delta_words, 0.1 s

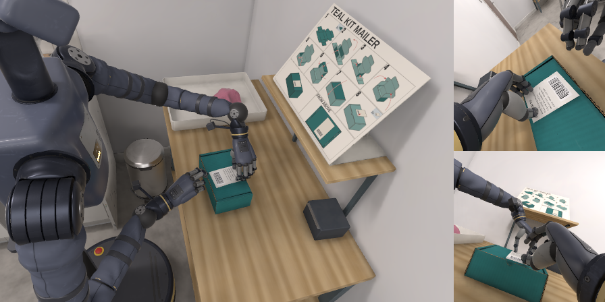R -24 785 601, 58 47 66, 51 -85 16, 24, tips 15 28 124, 24 66 125, 6 66 125, -10 40 66, -22 39 60. L 109 823 665, -2 100 -3, -33 2 94, 39, tips 13 -18 125, 21 -72 125, 4 -72 127, -12 -72 121, -27 -74 109. Base. Camera 920, 6 73 68, 100 -9 0

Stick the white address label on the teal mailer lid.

R right 11 up 9 near 49 tipaway 0 open 26t500487500i500512500m500512500r500500500l500500500 L left 30 up 4 near 10 tipleft 1 open 1t500500499i500500500m500500499l500500500 B500500500
